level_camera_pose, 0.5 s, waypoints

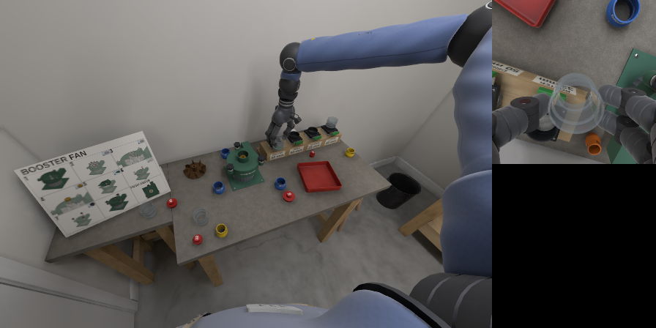R 158 559 694, -1 100 0, -81 -1 -59, 47, tips 0 -35 176, 15 35 178, -15 35 178. Base. Camera 1536, 0 73 69, 100 0 0
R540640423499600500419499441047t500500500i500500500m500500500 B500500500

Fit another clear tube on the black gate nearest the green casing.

R539637443500600500407500464032t500519495i500485497m500484497
